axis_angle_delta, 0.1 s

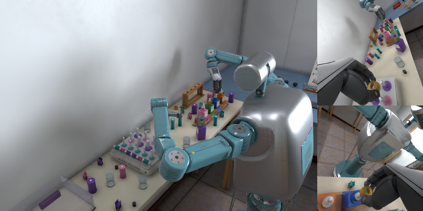R 477 -311 963, 0 0 -100, -74 68 0, 20, tips 14 29 124, 24 63 126, 6 63 125. L 461 251 992, 0 0 -100, -61 80 0, 19, tips 15 -28 124, 23 -62 125, 6 -62 125. Base. Camera -221 1149 1784, 53 -68 -50, -79 -61 -2

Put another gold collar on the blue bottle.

right position: 0.0 0.0 -0.1; rotation: -0.79 0.36 -0.50 0.1; gripper: 0.5; thumb: 0.3 1.6 -0.4; index: -0.2 -1.0 -0.3; middle: 0.0 -0.6 -0.2
left position: 0.0 0.0 0.0; gripper: 0.4; thumb: 0.2 -2.1 -0.6; index: -0.2 1.1 -0.3; middle: 0.0 1.0 -0.4
base: 0.0 0.0 0.0
